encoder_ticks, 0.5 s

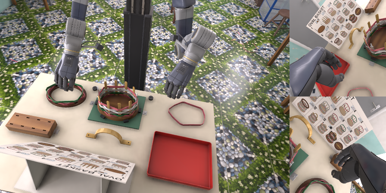R joints 52 18 -70 115 -2 -85 14, 464 -183 176, 5 -18 -98, 100 9 4, 17, tips 15 31 125, 21 63 125, 4 63 125, -13 64 122, -28 66 109. L joints 49 20 -33 115 37 -100 -28, 434 238 217, 0 0 -100, -86 50 0, 17, tips 15 -31 124, 21 -63 126, 4 -63 126, -13 -64 121, -27 -66 109. Torso joints 660. Base. Camera 977 170 813, -63 -5 -77, -16 98 7
2642,2256,1254,3355,2027,1078,2204,17,15,31,125,21,63,125,4,63,125,-13,64,122,-28,66,109,2608,2277,1670,3356,2466,915,1726,17,15,-31,124,21,-63,126,4,-63,126,-13,-64,121,-27,-66,109,660,0,0,2048

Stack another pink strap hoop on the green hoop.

2176,2433,1353,3178,1965,868,2655,17,15,31,125,21,62,125,4,62,125,-13,63,122,-28,65,109,2609,2276,1670,3358,2467,914,1726,17,15,-31,125,21,-64,125,4,-63,125,-13,-64,121,-27,-65,109,660,0,0,2048
